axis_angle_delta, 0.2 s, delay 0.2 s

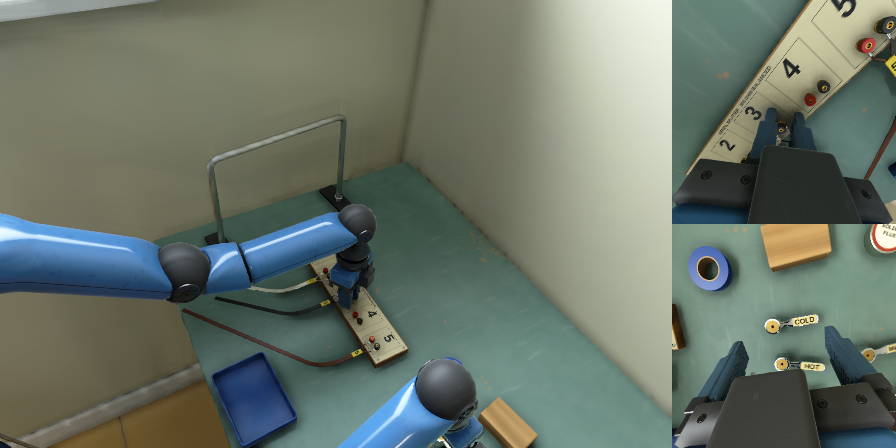R 597 -288 93, 29 -4 -96, -10 -100 1, 94. L 677 49 36, 0 0 -100, -95 -30 0, 20. Camera 210 -399 888, 49 52 -70, 76 -64 5

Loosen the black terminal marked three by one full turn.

right position: 0.0 0.0 0.0
left position: -1.0 0.1 0.1; rotation: 0.00 0.00 -1.00 54.2
